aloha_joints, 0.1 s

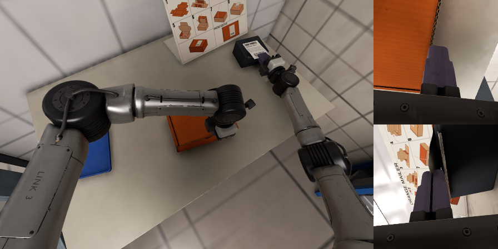R joints 42 28 -26 46 134 -16 -8, 771 -401 89, 97 21 -10, -10 -2 -99, 0. L joints 83 -2 -99 89 83 -81 15, 429 -132 130, 0 0 -100, -98 -21 0, 0. Torso joints 350. Base. Head -6 66. Camera 220 -6 677, 41 -4 -91, -11 -99 0
[1.447, -0.036, -1.731, 1.555, 1.449, -1.413, 0.255, 0.00, 0.730, 0.494, -0.448, 0.796, 2.346, -0.273, -0.146, 0.00, 0.350, 0.000, 0.000, 0.000, -0.107, 1.150]

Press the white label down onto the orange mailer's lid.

[1.467, 0.040, -1.708, 1.523, 1.474, -1.424, 0.143, 0.00, 0.681, 0.669, -0.669, 1.108, 2.344, -0.054, 0.106, 0.00, 0.351, 0.000, 0.000, 0.000, -0.107, 1.151]
